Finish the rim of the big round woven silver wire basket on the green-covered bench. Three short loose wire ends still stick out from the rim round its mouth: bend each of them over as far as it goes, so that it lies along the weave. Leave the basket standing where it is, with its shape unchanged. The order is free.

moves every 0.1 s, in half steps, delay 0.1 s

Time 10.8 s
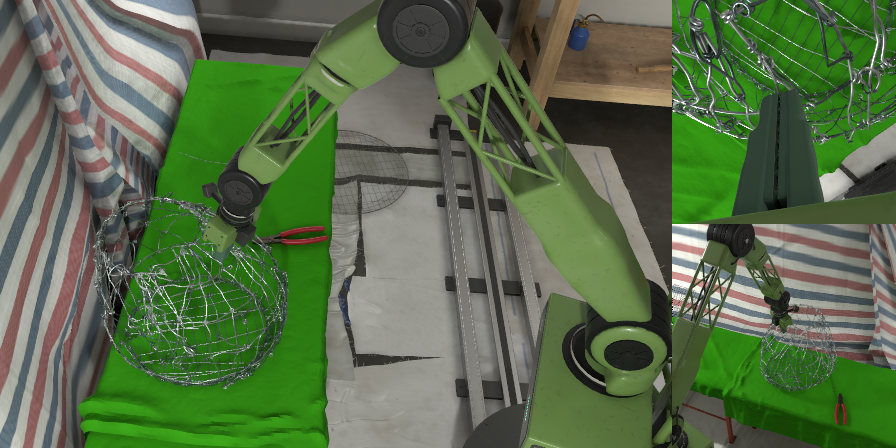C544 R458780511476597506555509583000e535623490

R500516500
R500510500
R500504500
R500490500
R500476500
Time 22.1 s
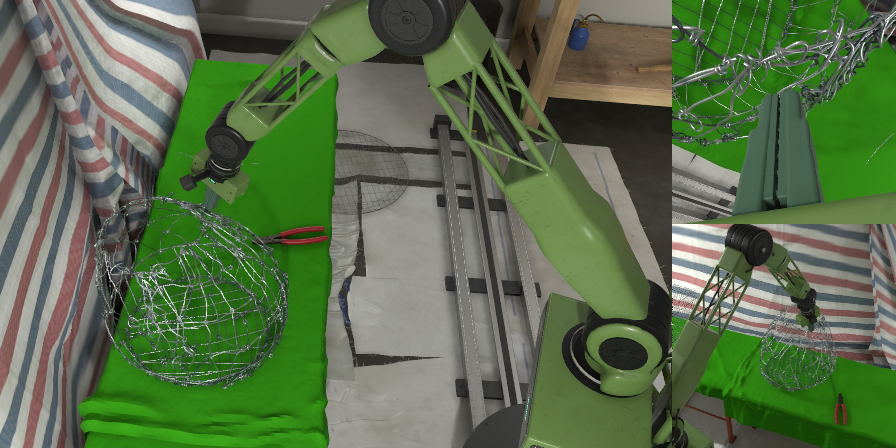C544 R448772545474596514419471551000e536626505

R462460512510466497500
R459468515510466495500
R452476517510466495500
R449482518510464497500
R448488520510464497500
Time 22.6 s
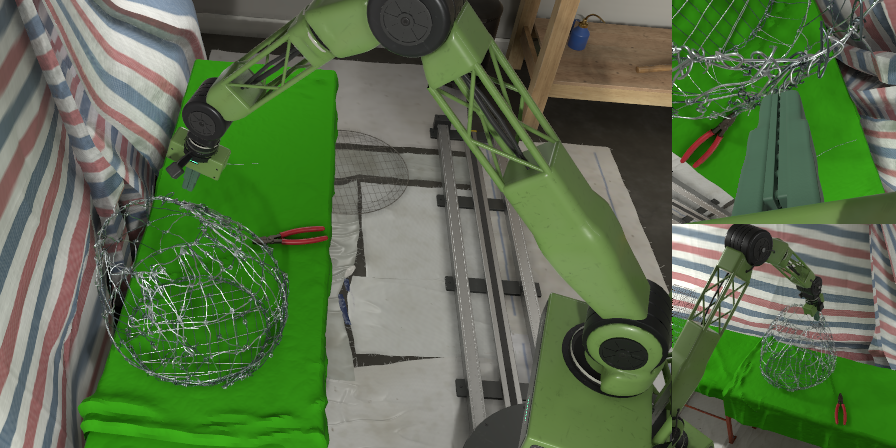C544 R436763548474595514406471519000e534628505

R446496519510466497500
R447504517510466497500
R451508519510466495500
R456514516510464495500
R461518514510466497500
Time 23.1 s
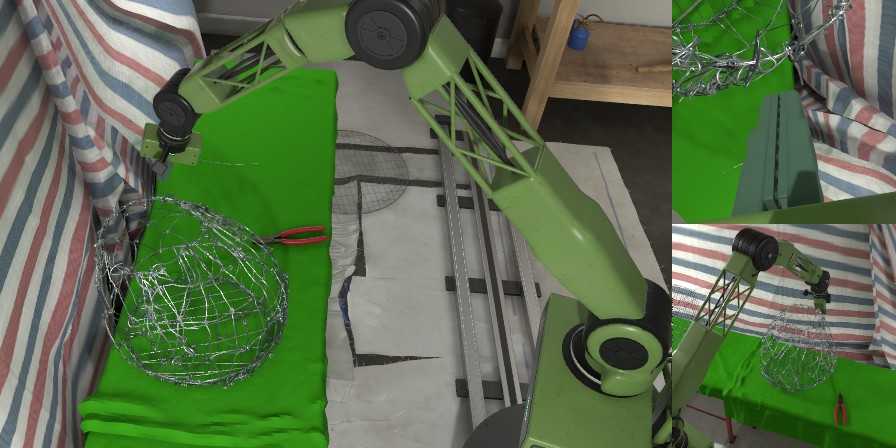C544 R422765553473595514404476484000e526637508

R471516511507474498500
R481514506505480498500
R492506504
hold
R500500500
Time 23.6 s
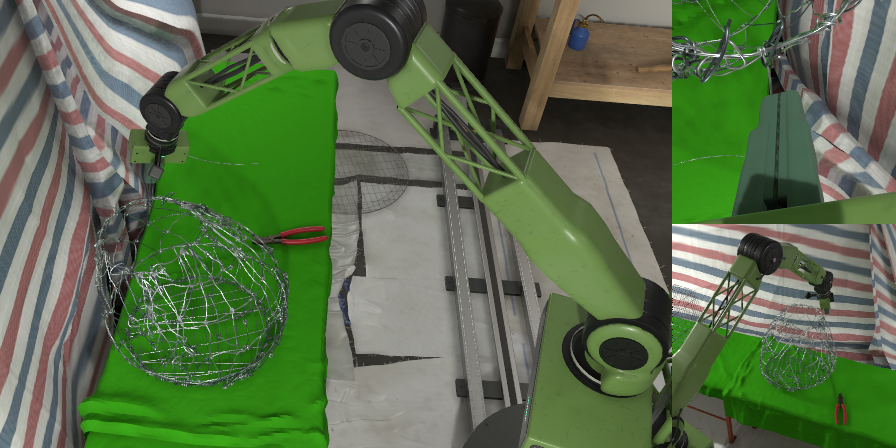C544 R417767555473595513408478469000e522641510

hold
R500502500
R500514500
R500526500500498500500
R499528502
R501522504
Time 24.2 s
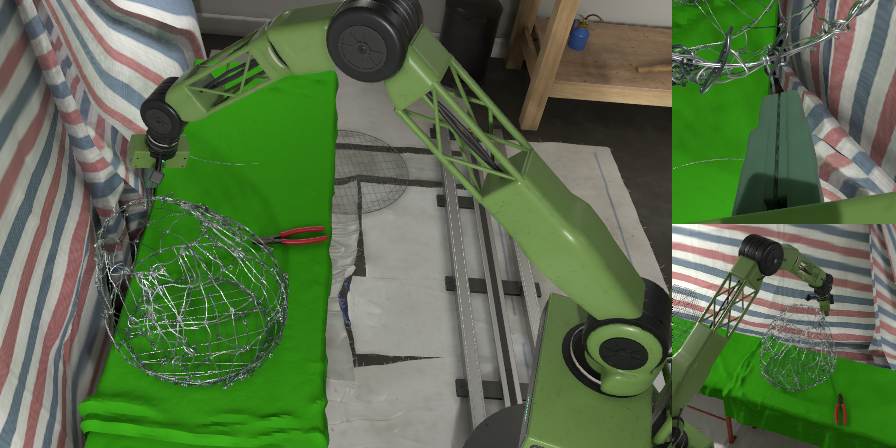C544 R417772555473595513408478468000e521644510

R501520504
R501522503
R499526502500500500500
R499526502
R499528502
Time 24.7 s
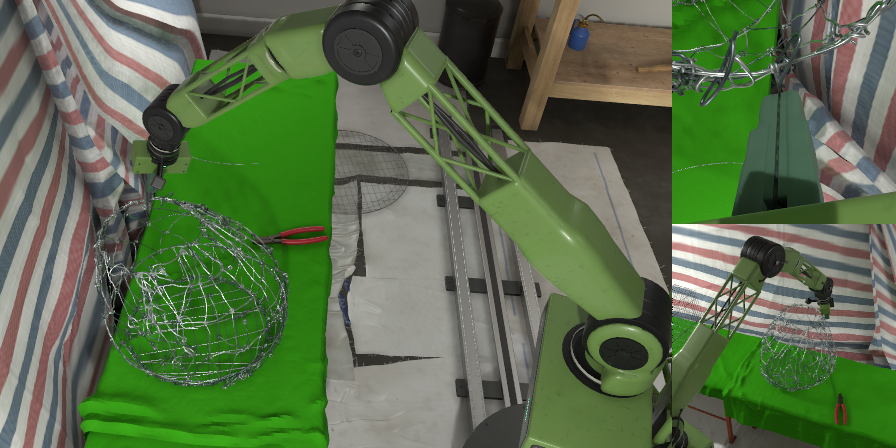C544 R417776556472595513408477468000e519646512

R500528500
R500524500
R499522502
R499516502
R500510500
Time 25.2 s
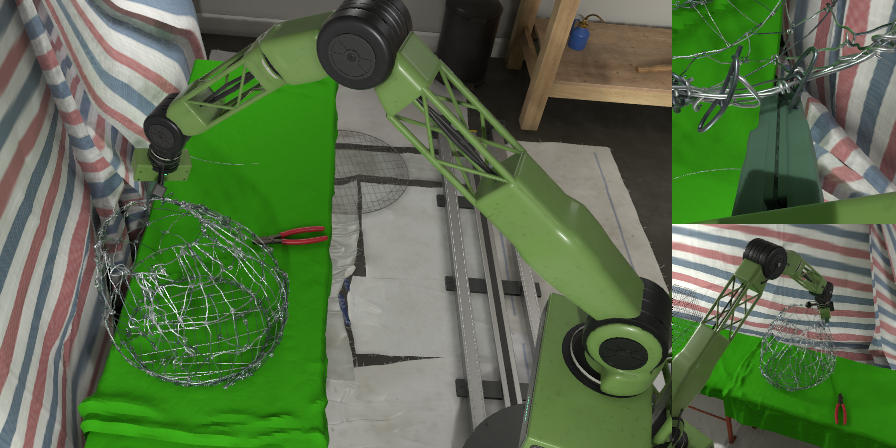C544 R417781556472595513408478468000e518648512

hold
hold
R498482499
R498458499
R501436498
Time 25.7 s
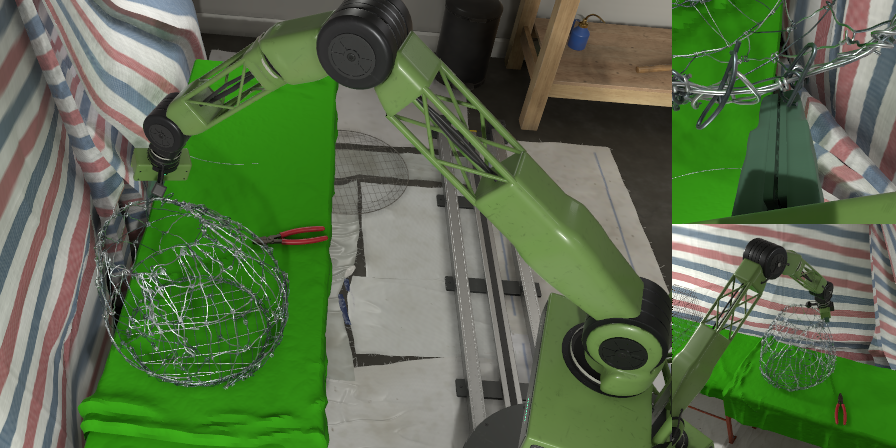C544 R417775556472595513408478468000e519646512

R501434498
R500458500
hold
hold
hold
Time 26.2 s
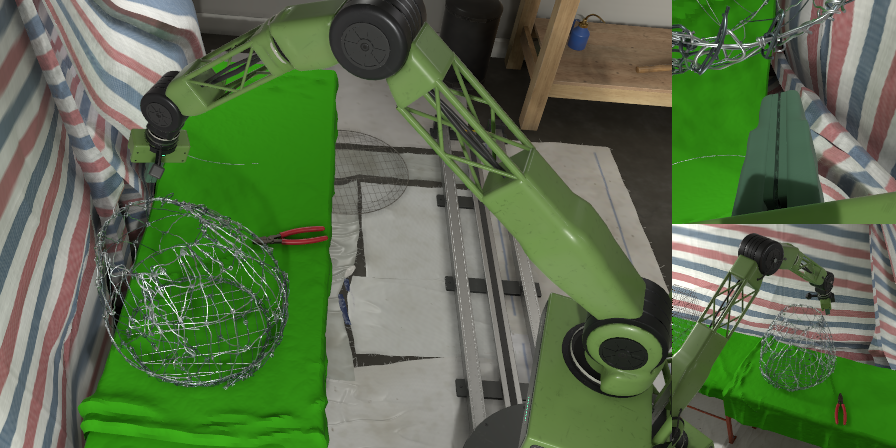C544 R417768556472595513408478468000e522642510

R505476498500500500540
R512452491500500500540
R530434477497500501540
R546436466497500501540
R562442458498500499540
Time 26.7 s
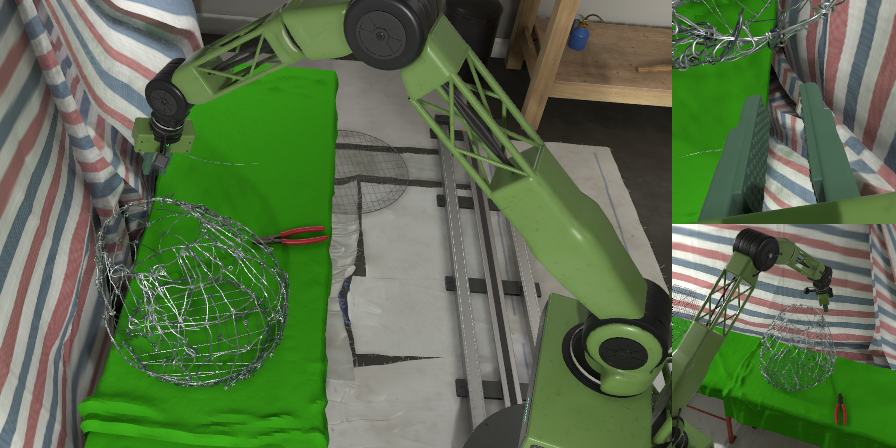C544 R424755552472595512408477468037e530632506

R568454452498500499540
R573464450498498499540
R578468449498498499538
R578476449
R578480449
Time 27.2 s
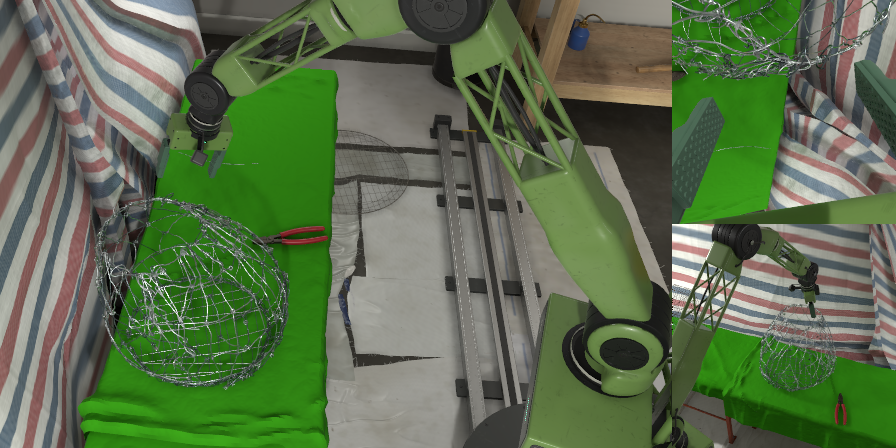C544 R444746538471595511408476468104e547615497

R578480449498500499500
R580482450496500499500
R583484453
R581486457
R567488467498500499500
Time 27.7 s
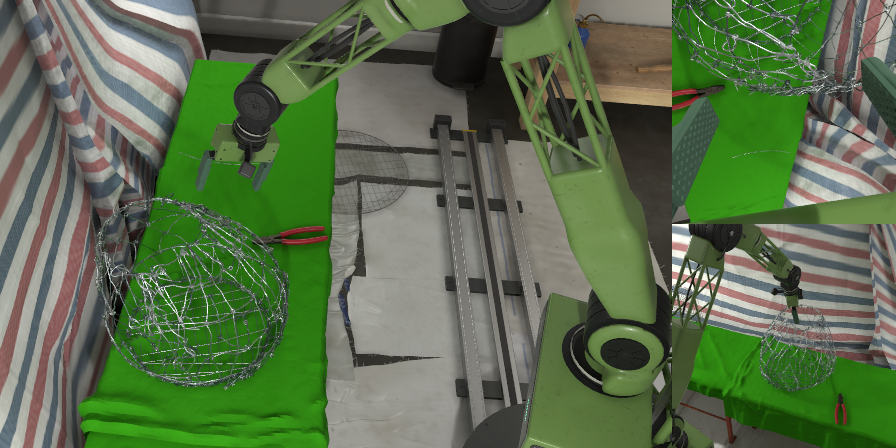C544 R468740524471595510408476468104e564603489

R549490477
R525496490
hold
hold
hold
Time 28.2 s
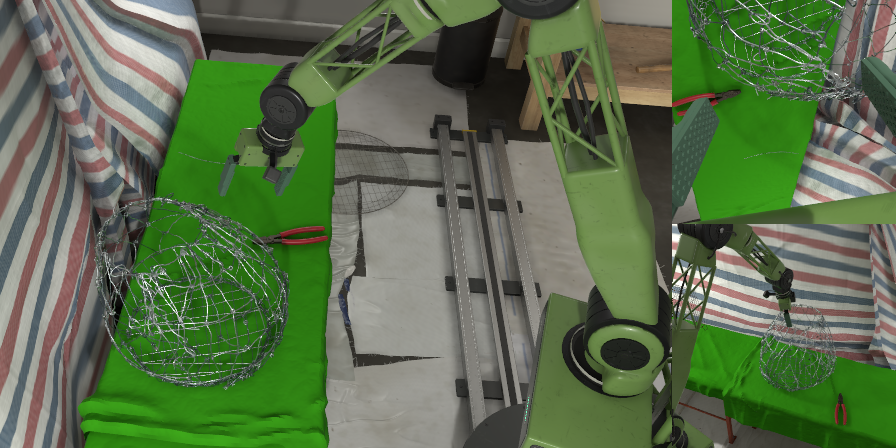C544 R473739522472595509408476468104e569600487

hold
hold
hold
hold
hold
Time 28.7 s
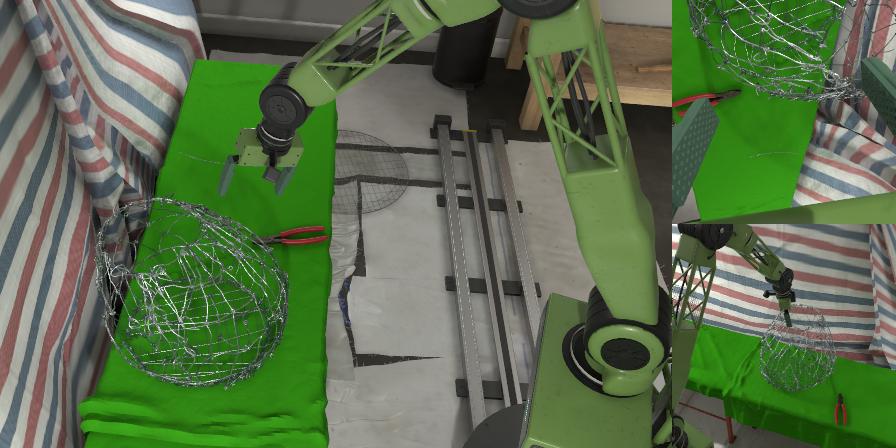C544 R473739522472595509408476468104e569600487

hold
hold
hold
hold
hold
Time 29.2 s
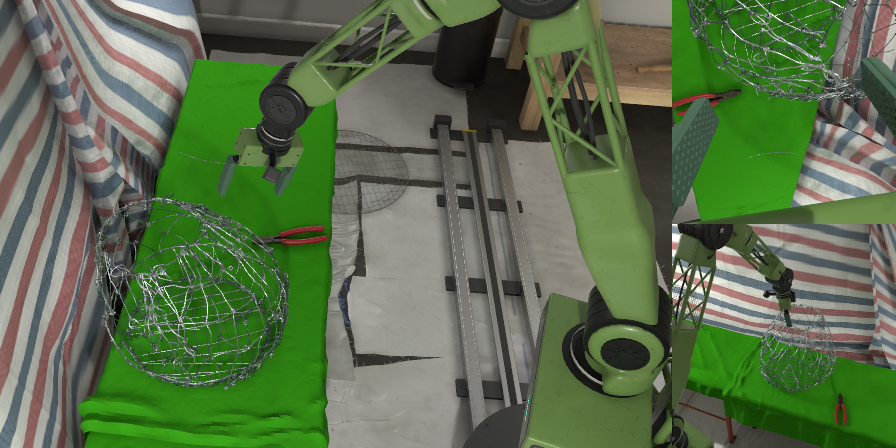C544 R473739522472595509408476468104e569600487

done
